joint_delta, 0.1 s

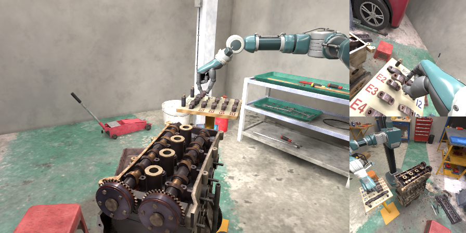R joints 90 83 -91 94 90 -50 7, 546 -429 818, 2 8 -100, 100 8 2, 3, tips 15 33 124, 16 58 125, 6 45 63, -10 43 56, -22 42 51. Torso joints 521. Base. Camera 340 568 1102, 30 -88 -37, -95 -32 1

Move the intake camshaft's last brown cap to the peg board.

R481514509435531504455497t502523491i505475489m500500500r500500500l500500500 B500500500
